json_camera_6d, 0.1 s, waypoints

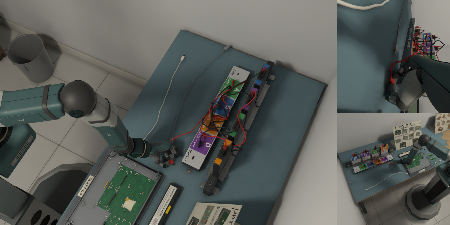R 14 196 1503, 48 75 45, 74 -62 24, 2, tips 18 34 106, 18 59 108, 7 44 64. Base. Camera 1431, -7 -44 -89
{"arm": {"position": [0.014, 0.196, 1.503], "rotation": [-0.463, -0.220, 0.858, 0.744, -0.622, 0.243], "gripper": 0.002, "thumb": [0.018, 0.034, 0.106], "index": [0.018, 0.059, 0.108], "middle": [0.007, 0.044, 0.064]}, "base": [0.000, 0.000, 0.000]}

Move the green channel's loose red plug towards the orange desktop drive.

{"arm": {"position": [-0.011, 0.183, 1.513], "rotation": [-0.418, -0.529, 0.738, 0.867, -0.475, 0.151], "gripper": 0.000, "thumb": [0.018, 0.038, 0.104], "index": [0.019, 0.053, 0.105], "middle": [0.007, 0.045, 0.062]}, "base": [-0.001, 0.000, 0.000]}
